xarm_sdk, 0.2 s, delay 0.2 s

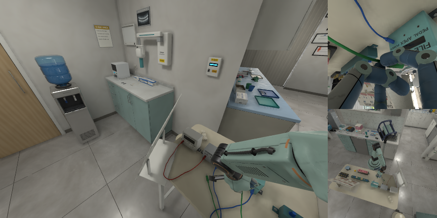R 315 -106 981, 6 -54 -84, 82 -46 35, 14, tips 0 28 100, 7 2 130, -10 1 129. Base. Camera 64 217 1521, 85 7 -52, 8 -100 0
arm.set_servo_cartesian([315.3, -105.7, 981.2, 157.2, 24.5, 50.9])
arm.set_gripper_position(84)
arm.move_thumb(0.0, 28.0, 99.5)
arm.move_index(6.6, 1.5, 130.2)
arm.move_middle(-10.3, 1.1, 129.4)
base.move(0.0, 0.0, 0.0)

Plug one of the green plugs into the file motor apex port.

arm.set_servo_cartesian([321.7, -126.2, 897.5, 158.5, 25.5, 49.2])
arm.set_gripper_position(0)
arm.move_thumb(0.0, 28.0, 99.6)
arm.move_index(-0.6, 0.1, 125.6)
arm.move_middle(-2.3, 2.1, 124.5)
